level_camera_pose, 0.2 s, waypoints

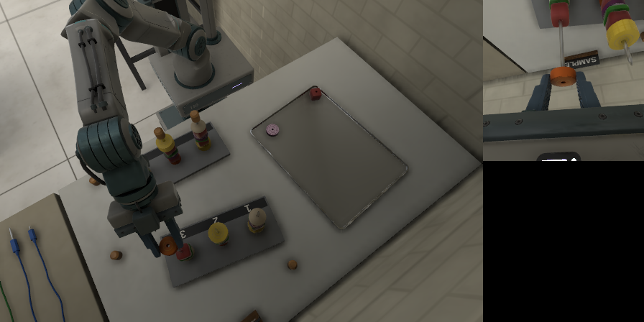R -149 519 52, 22 80 -56, 93 0 37, 34. Base. Camera 712, -1 92 40, 100 1 0
R463630263522580444593500537034 B500500500

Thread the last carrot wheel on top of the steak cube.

R463632263522580444593500537031
